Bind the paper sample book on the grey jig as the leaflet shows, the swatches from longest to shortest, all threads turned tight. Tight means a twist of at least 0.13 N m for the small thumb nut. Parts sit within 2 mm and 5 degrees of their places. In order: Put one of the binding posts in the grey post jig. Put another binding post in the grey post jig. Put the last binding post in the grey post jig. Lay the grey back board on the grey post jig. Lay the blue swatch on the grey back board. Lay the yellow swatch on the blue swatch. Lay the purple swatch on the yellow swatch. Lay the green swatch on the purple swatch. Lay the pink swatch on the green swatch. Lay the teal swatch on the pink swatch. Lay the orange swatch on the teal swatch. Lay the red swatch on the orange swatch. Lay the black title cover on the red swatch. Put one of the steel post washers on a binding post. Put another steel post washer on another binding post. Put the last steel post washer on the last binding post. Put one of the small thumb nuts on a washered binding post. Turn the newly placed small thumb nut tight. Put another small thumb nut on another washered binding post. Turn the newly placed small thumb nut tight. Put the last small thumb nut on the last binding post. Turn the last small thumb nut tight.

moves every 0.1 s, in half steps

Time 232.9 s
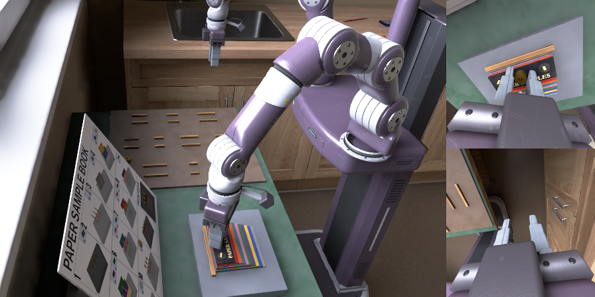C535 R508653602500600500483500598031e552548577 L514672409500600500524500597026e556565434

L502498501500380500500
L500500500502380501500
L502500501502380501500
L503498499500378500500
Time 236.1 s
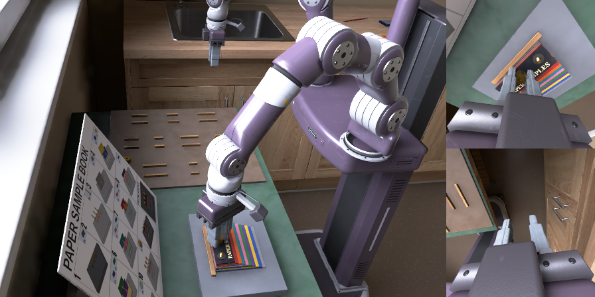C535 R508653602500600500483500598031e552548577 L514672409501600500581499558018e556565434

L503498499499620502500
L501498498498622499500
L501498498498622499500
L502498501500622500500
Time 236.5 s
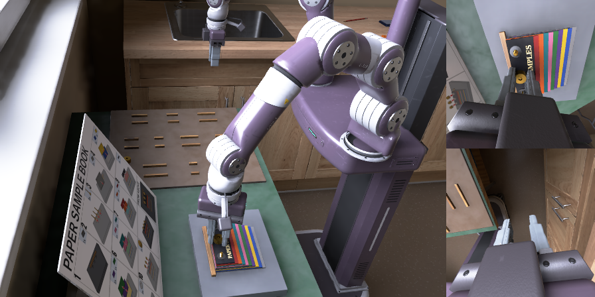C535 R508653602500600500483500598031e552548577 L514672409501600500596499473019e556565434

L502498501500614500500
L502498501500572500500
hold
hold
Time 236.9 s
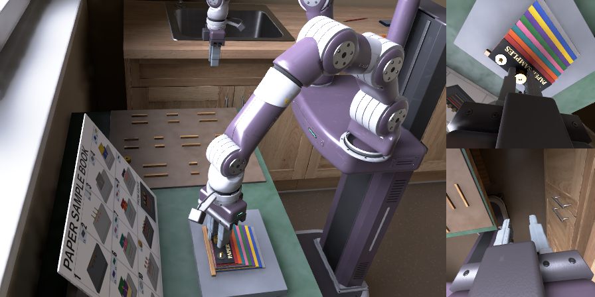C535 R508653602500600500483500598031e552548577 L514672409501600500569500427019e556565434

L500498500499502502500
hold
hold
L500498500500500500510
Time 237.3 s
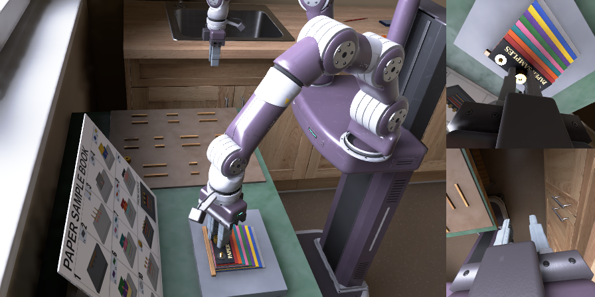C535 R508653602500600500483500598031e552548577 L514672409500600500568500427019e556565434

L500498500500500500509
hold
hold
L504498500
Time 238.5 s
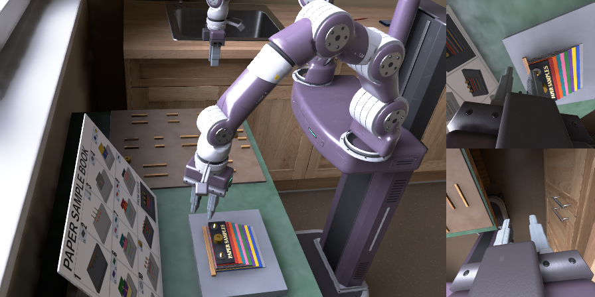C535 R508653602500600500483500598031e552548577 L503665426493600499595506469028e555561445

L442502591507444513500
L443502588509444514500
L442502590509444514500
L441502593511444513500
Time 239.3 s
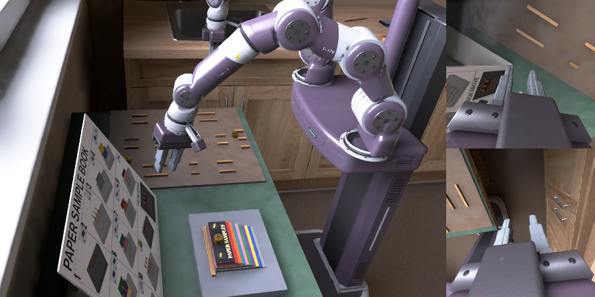C535 R508653602500600500483500598031e552548577 L477667465477597499584520551028e545567465

L440502590518446514500
L442502587518446514500
L440504582519446512500
L438510572520448510500
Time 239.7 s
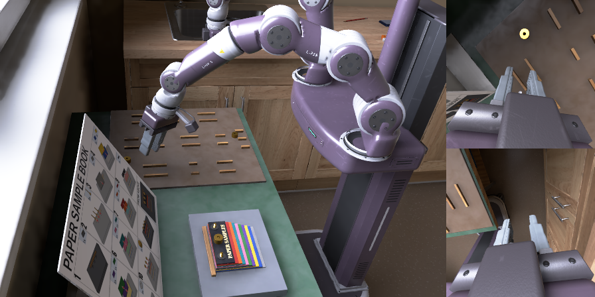C535 R508653602500600500483500598031e552548577 L464668484470595499554518582028e540575475

L431520547520446508500
L426528521521444507500
L440532503522442505500
L460530495521446504500
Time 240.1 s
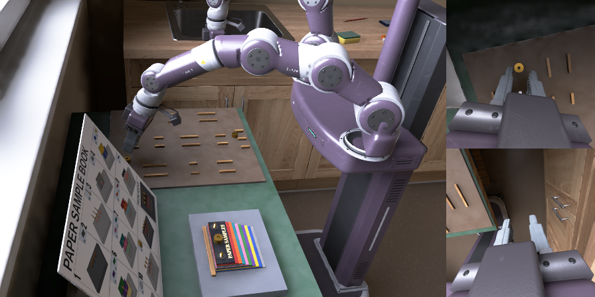C535 R508653602500600500483500598031e552548577 L450674491467594500515506599028e532590478

L480522494514466503500
L493514496
L499504497
hold
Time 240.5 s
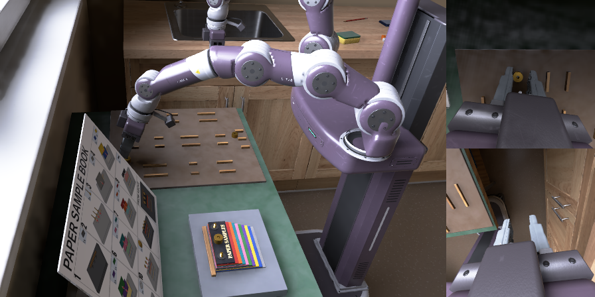C535 R508653602500600500483500598031e552548577 L447677490466594500500500600028e530596478

hold
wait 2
L502498496
hold
hold
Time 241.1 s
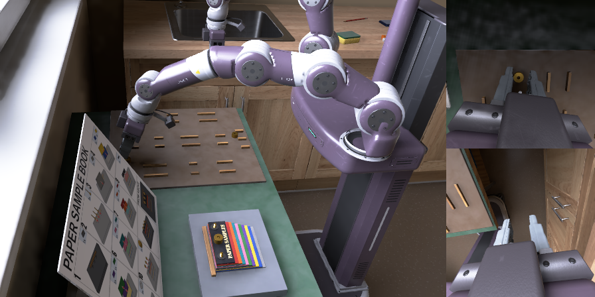C535 R508653602500600500483500598031e552548577 L447677490466594500500500600028e530596478

hold
L504502497
L504510497
L504520497
L501524498499500502500
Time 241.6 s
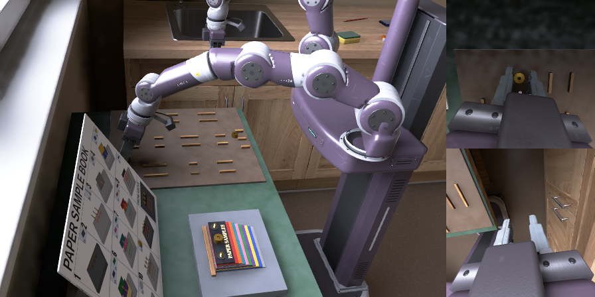C535 R508653602500600500483500598031e552548577 L447680490466594500500500600028e530597478

L501518498
L503510499
L503502499
hold
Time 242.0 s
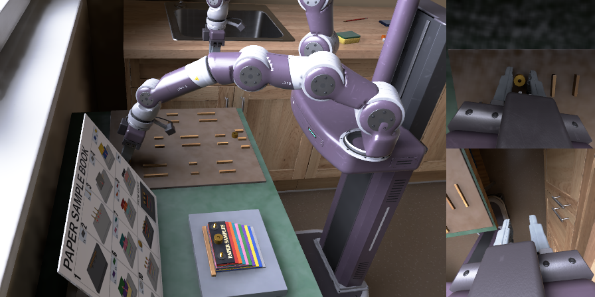C535 R508653602500600500483500598031e552548577 L447683490466594500500500600028e529599478

hold
L503498499500498500472
hold
L503498499500500500500
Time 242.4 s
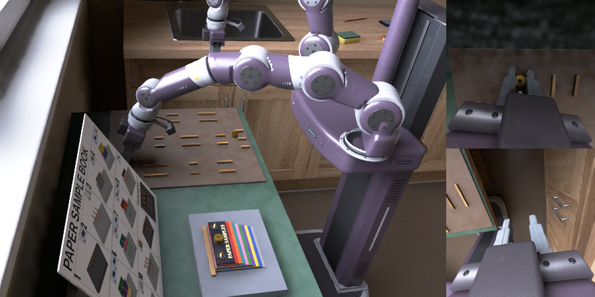C535 R508653602500600500483500598031e552548577 L447683490466594500499500600018e529599478

hold
L502494496
L502486496
L505468498
L511446501
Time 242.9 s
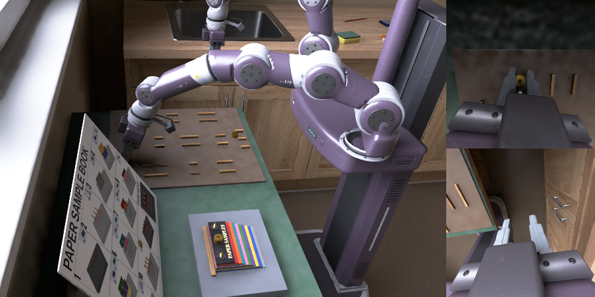C535 R508653602500600500483500598031e552548577 L447680490465594500499500600018e530597478

L530434502
L556430504
L573442490
L574458466
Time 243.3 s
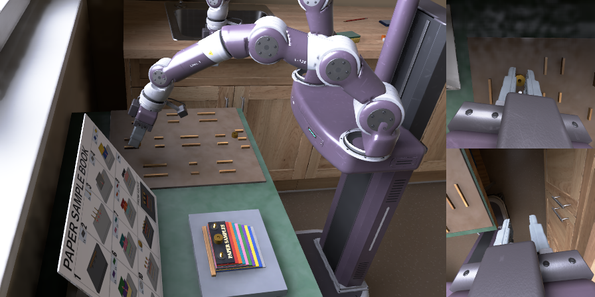C535 R508653602500600499483501598031e552548577 L457666489465593500499500600018e537579478

L568476438
L563488418
L559494407
L558494404
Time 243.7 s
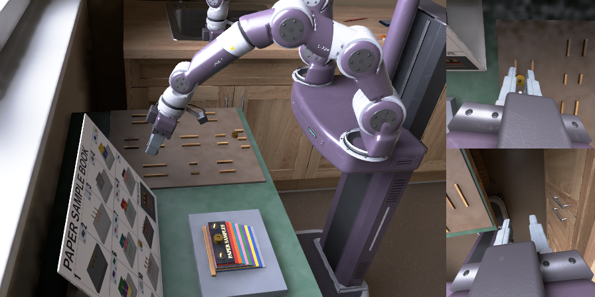C535 R508653602500600499483501598031e552548577 L470663474465594500500500600018e546567469

L560494405
L561494403
L559494402
L560496401
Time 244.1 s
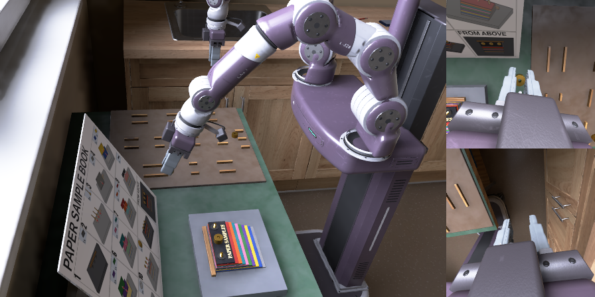C535 R508653602500600499483501598031e552548578 L482662454465594500500500600018e553560459

L560494401
L559494402
L558496404
L558496404
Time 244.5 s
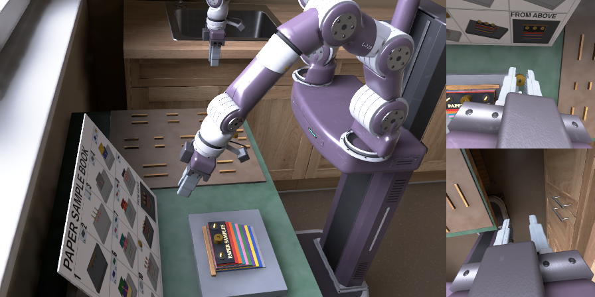C535 R508653602500600499483501598031e552548577 L494661433465594500500499600018e561558449

L561494403
L561494403
L560496405
L558496404
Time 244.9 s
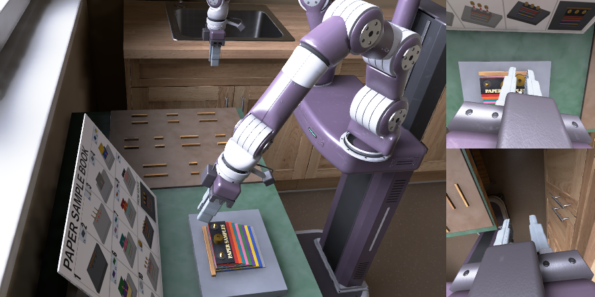C535 R508653602500600500483501598031e552548578 L506660413465594501500499600018e568557440

L551498414
L538506434
L522510462
L508512484
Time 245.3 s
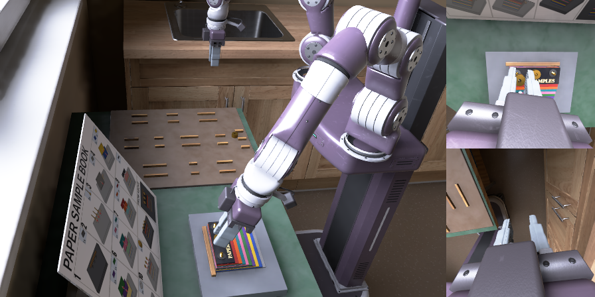C535 R508653601500600500483500598031e552548577 L514661399465594501500499600018e571559433

L502506496
hold
hold
hold
hold
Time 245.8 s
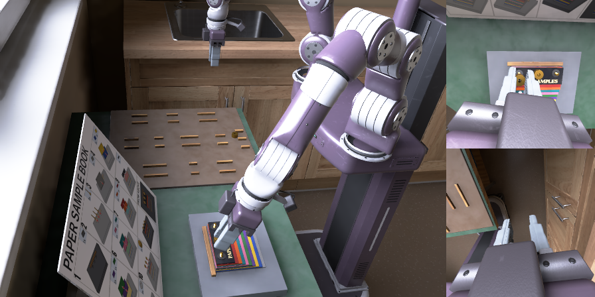C535 R508653602500600500483500598031e552548577 L514662399466594500499500600018e571560433

hold
L499500502
hold
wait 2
L504506500498500499500
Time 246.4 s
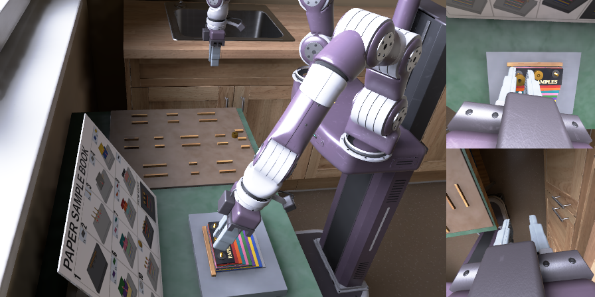C535 R508653602500600500483500598031e552548577 L514662399466594500499500600018e571560433

L506516501
L506522501
L504524500
L500516500
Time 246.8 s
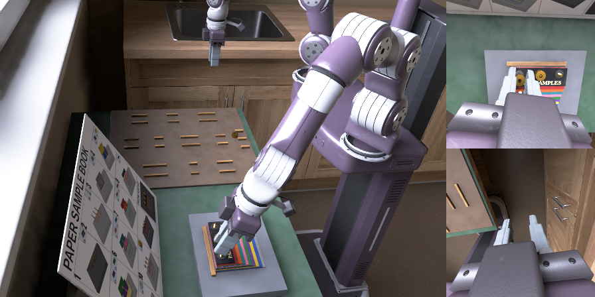C535 R508653602500600500483500598031e552548577 L514666399466594500500500600018e570562432

L497508501
L496504500
L496504500
L498504499
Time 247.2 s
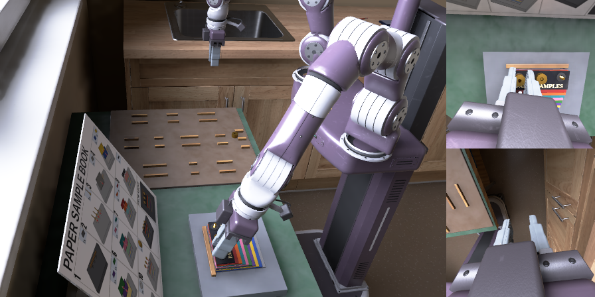C535 R508653602500600500483500598031e552548577 L513668399466594500500500600018e569563431

L502506501
L503506499
L503504499
hold
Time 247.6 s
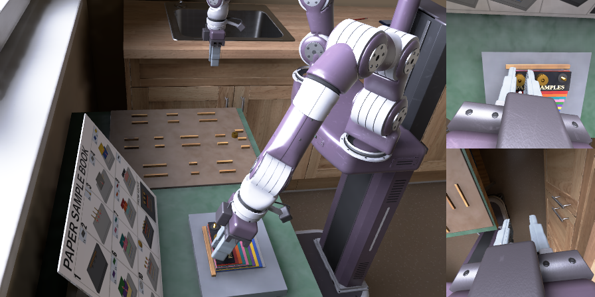C535 R508653602500600500483500598031e552548577 L513670399466594500499500600018e568564430

hold
L502500501500500500510
hold
hold
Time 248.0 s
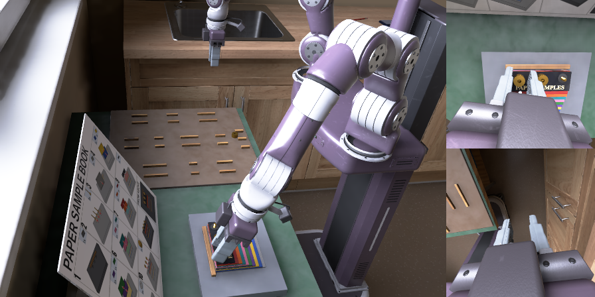C535 R508653602500600500483500598031e552548577 L513670399466594500499500600028e568564430

hold
L503494499
L503486499499500497500
L502476501500496491500
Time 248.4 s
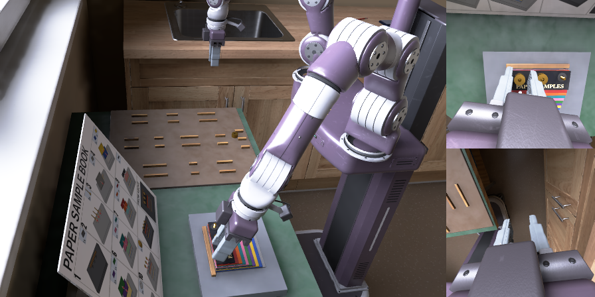C535 R508653602500600500483500598031e552548577 L513668399468595499499500600028e568564431

L504470502503490481500
L508474502504484471500
L511482501504482462500
L510490498503482463500
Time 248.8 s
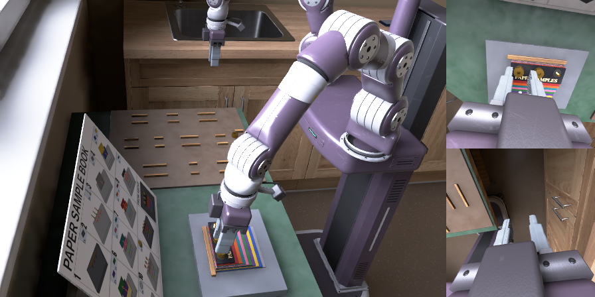C535 R508653602500600500483500598031e552548577 L515663399489599499488499599028e564561432

L508500497503486472500
L505506498502492483500
L503508499
L502506501
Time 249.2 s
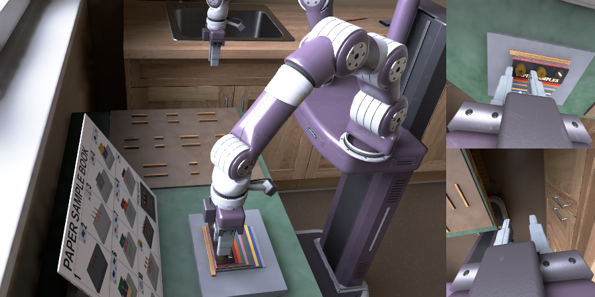C535 R508653602500600500483500598031e552548577 L515665399500600500483500598028e560564431

hold
hold
hold
L502504501500498500500
L504512502
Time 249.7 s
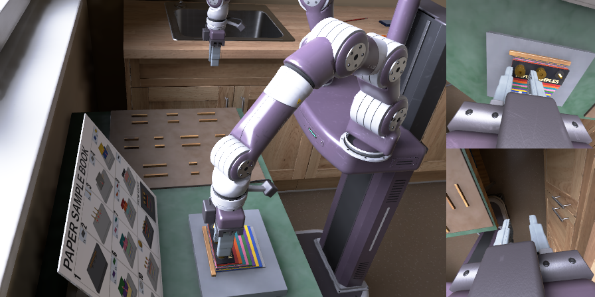C535 R508653602500600500483500598031e552548577 L515666399500600500482500598028e559564431

L504520500
L503524499
L503520499
L502512501
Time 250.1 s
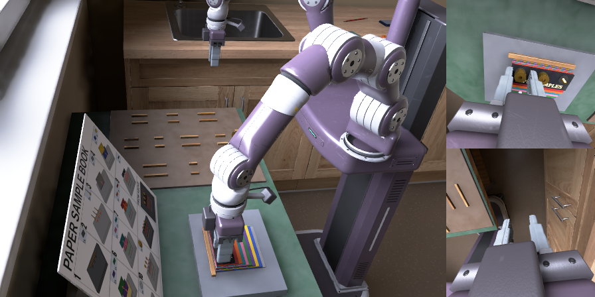C535 R508653602500600500483500598031e552548577 L516670399500600500482500598028e558567430

hold
hold
L502498501500500500472
hold
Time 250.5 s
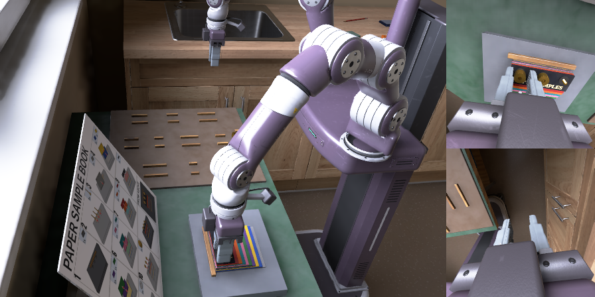C535 R508653602500600500483500598031e552548577 L516671399500600500482500598018e558567429

hold
hold
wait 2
L503498499500546500500
L503498499500592500500
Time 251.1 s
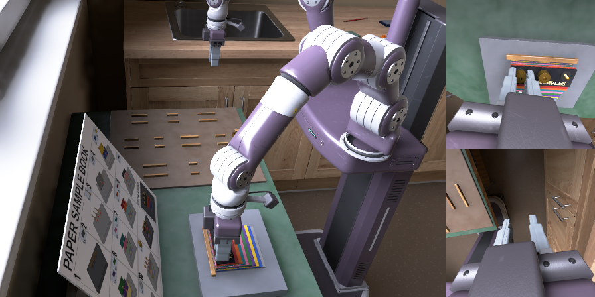C535 R508653602500600500483500598031e552548577 L516671399500600501505499600018e558567429

L503500499497610501500
L502500501497610501500
L500500500498610499500
L500500500500610500500
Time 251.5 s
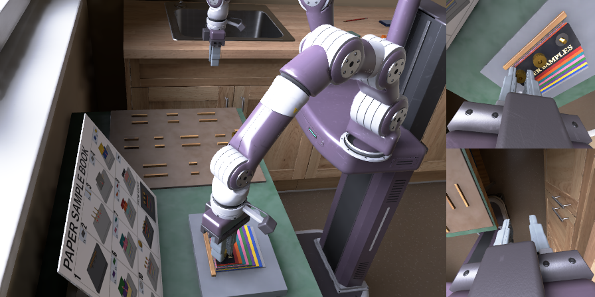C535 R508653602500600500483500598031e552548577 L516671399501600500576500565018e558567430

L500500500500612500500
L500500500499612502500
L502500501499610502500
L502500501500610500500
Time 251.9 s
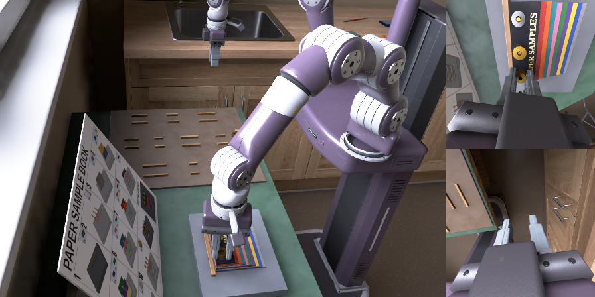C535 R508653602500600500483500598031e552548577 L516671399500600500599500487018e558567429

L500500500500610500500
L502500501500602500500
L502500501499564502500
L502500501499524502500
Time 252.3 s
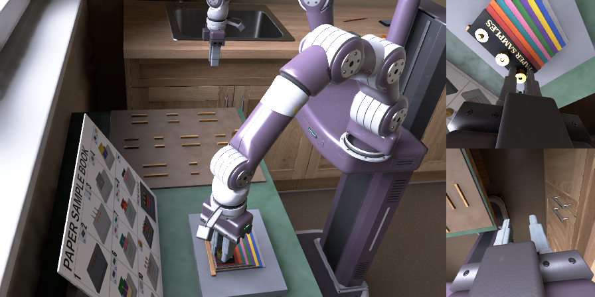C535 R508653602500600500483500598031e552548577 L516671399500600499575500434018e558567430

hold
hold
L500500500502500501510
L500500500502500501508
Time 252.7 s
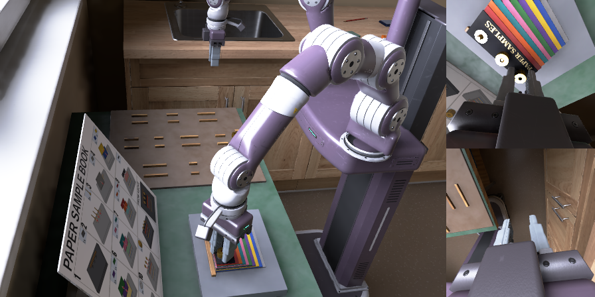C535 R508653602500600500483500598031e552548577 L516671399500600500574500433026e558567429

hold
hold
L502498501500490500500
L502498501500450500500
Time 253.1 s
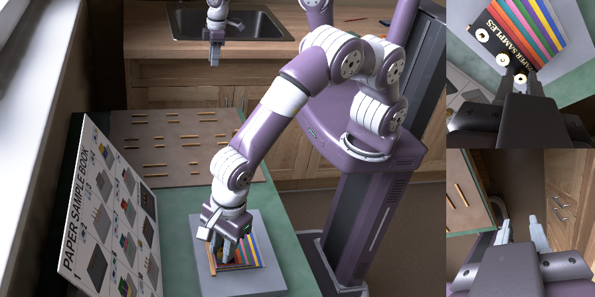C535 R508653602500600500483500598031e552548577 L516671399500600500579500439026e558567429

L502498501500406500500
L503498499500384500500
L503498499500380500500
L502496501500380500500
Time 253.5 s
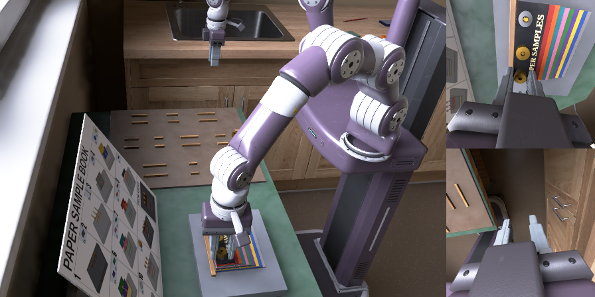C535 R508653602500600500483500598031e552548577 L516671399500600500598500519026e558567429

L502496501499380502500
L502498501499380502500
L502498501502380501500
L502498501502380501500
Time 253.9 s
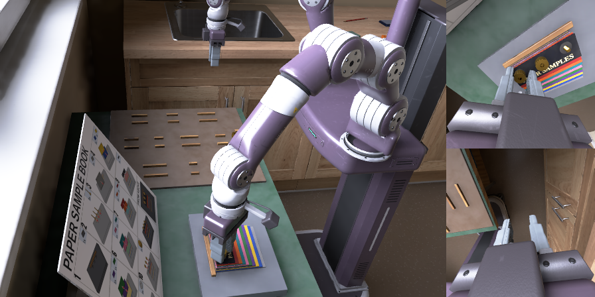C535 R508653602500600500483500598031e552548577 L516671399500600500546500589026e558567430

L501500498502380501500
L503500499502380501500
L502498501500380500500
L502498501500380500500
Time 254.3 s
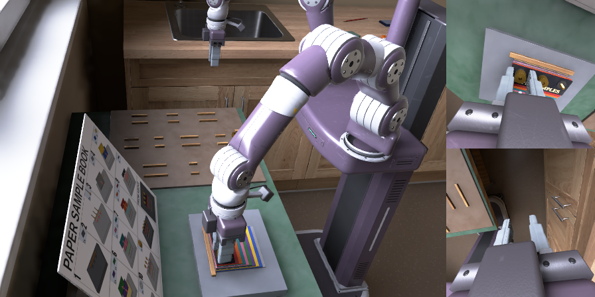C535 R508653602500600500483500598031e552548577 L516671399500600500460500592026e558567429

L502498501502380501500
L502498501502380501500
L502498501500378500500
L500498500499380502500
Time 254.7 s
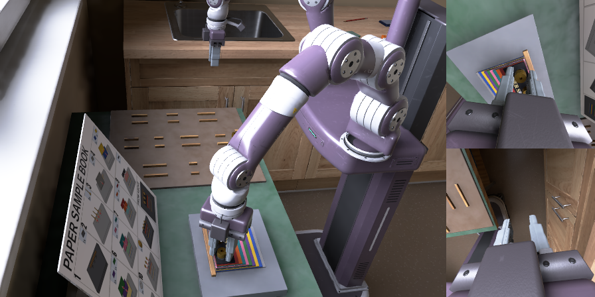C535 R508653602500600500483500598031e552548577 L516671399501600500403501525026e558567429

L501498498499380502500
L503498499502380501500
L502498501502380501500
L502500501499380502500
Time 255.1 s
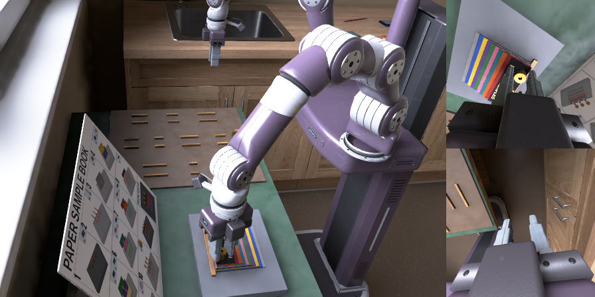C535 R508653602500600500483500598031e552548577 L515671399500600500420500441026e558567429

L502500501499380502500
L502498501502380501500
L502498501502388501474
L503498499500430500500
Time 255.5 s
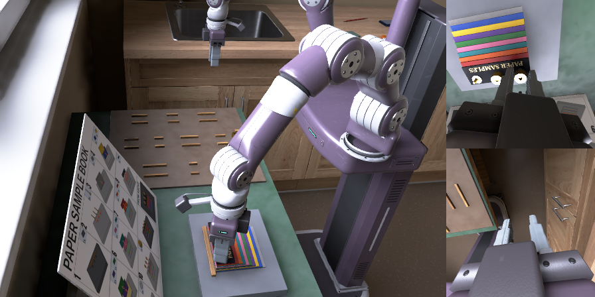C535 R508653602500600500483500598031e552548577 L516671399500600500490500401019e558567429

L503498499500474500500
hold
L502498501499510502500
L502498501497552501500
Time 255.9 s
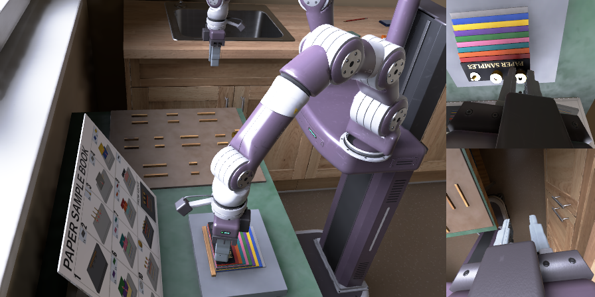C535 R508653602500600500483500598031e552548577 L516671399500600500487500401018e558567429

L502498501498594499500
L502498501501616498500
L502498501500620500500
L502498501500620500500
